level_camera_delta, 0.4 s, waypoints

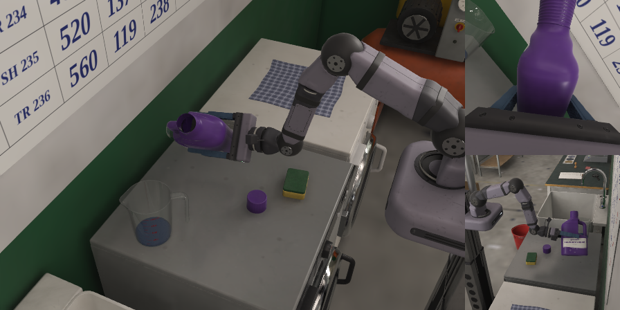R -98 881 1098, -93 15 34, 15 -69 71, 92. Camera 1053, 0 66 75, 100 -1 0

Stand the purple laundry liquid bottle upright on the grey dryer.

R577495544454494511490
